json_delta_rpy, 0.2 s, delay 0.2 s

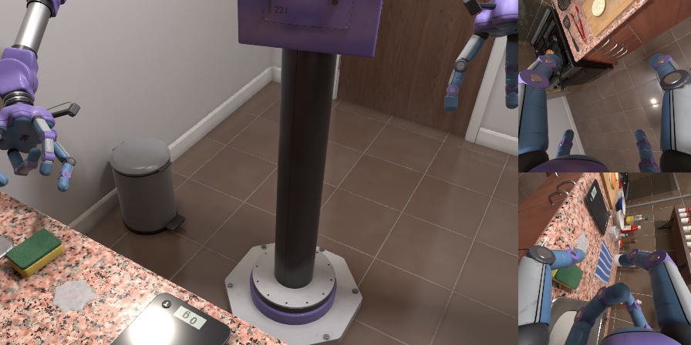R 631 -453 160, 76 54 -36, 64 -53 56, 101, tips 0 -60 179, 48 0 179, 0 60 179, 27 0 120. L 475 416 388, 55 20 -81, 1 -97 -24, 195, tips 0 110 179, 110 0 179, 0 -110 179, -110 0 179. Camera 1308 165 842, -75 -17 -63, -23 97 0

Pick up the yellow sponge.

{"right": {"position": {"x": 6.5, "y": 2.2, "z": -10.4}, "rotation": {"roll": 4.9, "pitch": -0.2, "yaw": -8.8}, "ring": {"ring_x": -0.7, "ring_y": 0.0, "ring_z": -1.0}}}
